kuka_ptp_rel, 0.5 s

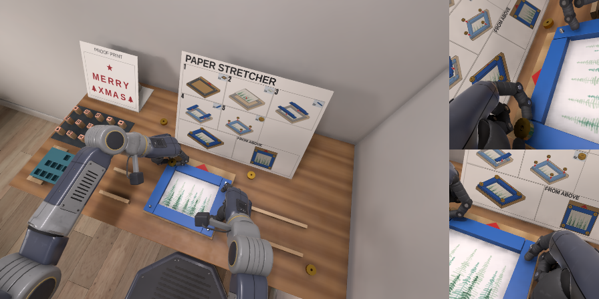R joints -9 -12 -4 100 15 -47 16, 407 -59 846, 0 43 -90, 100 -2 -1, 48, tips 17 4 124, 15 90 124, 6 43 74, -10 40 66, -22 39 59. L joints 1 10 -1 83 27 -67 -50, 482 124 835, 0 0 -100, -71 70 0, 5, tips 6 -33 107, 29 -61 109, 6 -45 69, -10 -42 61, -21 -40 56. Torso joints 686. Base. Camera 261 -104 1470, 45 12 -88, 33 -94 4

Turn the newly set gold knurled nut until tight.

R: GRIP(45.2)
L: GRIP(15.0)
L: SET_thumb({thumb_x 9.6, thumb_y 7.1, thumb_z -0.9})
L: SET_index({index_x -9.2, index_y -9.4, index_z -0.5})
